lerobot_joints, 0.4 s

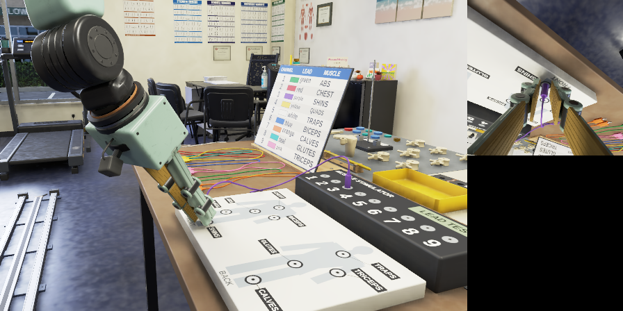R joints 53 51 115 81 35 -161, 620 -471 840, 52 25 -81, -51 86 -5, 21. Torso joints 164. Base. Camera 454 -1122 1117, 33 91 -25, 94 -34 0
{"j1.pos": 53.4, "j2.pos": 51.5, "j3.pos": 114.5, "j4.pos": 80.7, "j5.pos": 35.2, "j6.pos": -161.1, "grip.pos": 12, "t1.pos": 163.6, "forward.pos": 0.0, "left.pos": 0.0, "turn_left.pos": 0.0}

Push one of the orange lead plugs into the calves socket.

{"j1.pos": 54.9, "j2.pos": 49.0, "j3.pos": 115.4, "j4.pos": 77.2, "j5.pos": 35.8, "j6.pos": -158.6, "grip.pos": 12, "t1.pos": 163.8, "forward.pos": -0.1, "left.pos": -0.2, "turn_left.pos": 0.0}
